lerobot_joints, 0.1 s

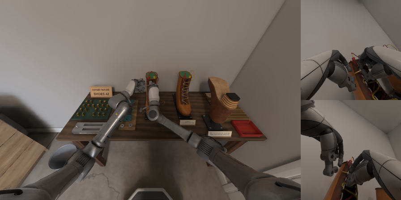R joints 37 15 -48 76 -88 -54 117, 749 -3 202, 98 6 -17, 17 -5 98, 0, tips 18 44 123, 20 58 125, 7 49 67, -11 46 61. L joints 26 17 -24 101 25 -16 18, 744 46 199, 62 -64 -45, -50 12 -86, 5, tips 17 -35 122, 18 -67 124, 7 -47 80, -11 -43 71. Torso joints 665. Base. Head 0 42. Camera 139 1 610, 74 0 -67, 0 -100 0
{"right_j1.pos": 36.6, "right_j2.pos": 15.3, "right_j3.pos": -48.1, "right_j4.pos": 76.4, "right_j5.pos": -87.8, "right_j6.pos": -54.2, "right_j7.pos": 116.7, "right_grip.pos": 0, "right_thumb_x.pos": 18.4, "right_thumb_y.pos": 43.6, "right_thumb_z.pos": 123.1, "right_index_x.pos": 20.0, "right_index_y.pos": 58.1, "right_index_z.pos": 124.7, "right_middle_x.pos": 7.3, "right_middle_y.pos": 48.6, "right_middle_z.pos": 67.3, "right_ring_x.pos": -10.9, "right_ring_y.pos": 46.3, "right_ring_z.pos": 60.6, "left_j1.pos": 26.3, "left_j2.pos": 17.3, "left_j3.pos": -24.0, "left_j4.pos": 101.1, "left_j5.pos": 24.8, "left_j6.pos": -16.0, "left_j7.pos": 18.3, "left_grip.pos": 5, "left_thumb_x.pos": 17.1, "left_thumb_y.pos": -35.2, "left_thumb_z.pos": 122.5, "left_index_x.pos": 18.2, "left_index_y.pos": -66.7, "left_index_z.pos": 124.1, "left_middle_x.pos": 7.2, "left_middle_y.pos": -46.7, "left_middle_z.pos": 79.6, "left_ring_x.pos": -10.6, "left_ring_y.pos": -43.5, "left_ring_z.pos": 71.3, "t1.pos": 665.2, "forward.pos": 0.0, "left.pos": 0.0, "turn_left.pos": 0.0, "pan.pos": 0.0, "tilt.pos": 42.0}

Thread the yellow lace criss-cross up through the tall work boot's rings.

{"right_j1.pos": 36.6, "right_j2.pos": 15.3, "right_j3.pos": -48.1, "right_j4.pos": 76.4, "right_j5.pos": -87.8, "right_j6.pos": -54.2, "right_j7.pos": 116.8, "right_grip.pos": 0, "right_thumb_x.pos": 19.4, "right_thumb_y.pos": 50.9, "right_thumb_z.pos": 120.2, "right_index_x.pos": 21.0, "right_index_y.pos": 50.7, "right_index_z.pos": 120.9, "right_middle_x.pos": 7.3, "right_middle_y.pos": 48.6, "right_middle_z.pos": 67.2, "right_ring_x.pos": -10.9, "right_ring_y.pos": 46.4, "right_ring_z.pos": 61.1, "left_j1.pos": 23.4, "left_j2.pos": 8.3, "left_j3.pos": -19.3, "left_j4.pos": 99.2, "left_j5.pos": 20.0, "left_j6.pos": -12.6, "left_j7.pos": 16.9, "left_grip.pos": 5, "left_thumb_x.pos": 17.7, "left_thumb_y.pos": -35.2, "left_thumb_z.pos": 122.5, "left_index_x.pos": 18.1, "left_index_y.pos": -66.3, "left_index_z.pos": 124.0, "left_middle_x.pos": 7.1, "left_middle_y.pos": -46.2, "left_middle_z.pos": 79.4, "left_ring_x.pos": -10.5, "left_ring_y.pos": -43.5, "left_ring_z.pos": 70.9, "t1.pos": 665.1, "forward.pos": -0.1, "left.pos": 0.0, "turn_left.pos": 0.0, "pan.pos": 0.0, "tilt.pos": 41.9}
